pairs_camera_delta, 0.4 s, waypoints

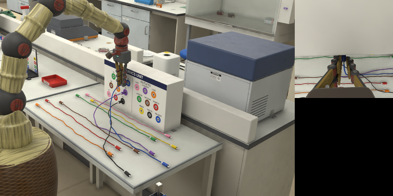R -130 -82 1940, -1 90 43, 69 31 -66, 12. Base. Camera 889, 4 -92 -39

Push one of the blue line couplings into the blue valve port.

position x=+7 y=-3 z=+5 rotation rx=+0.1 ry=+0.0 rz=-0.1 grip=-12 | base forward=+0 left=+0 turn_left=+0.0
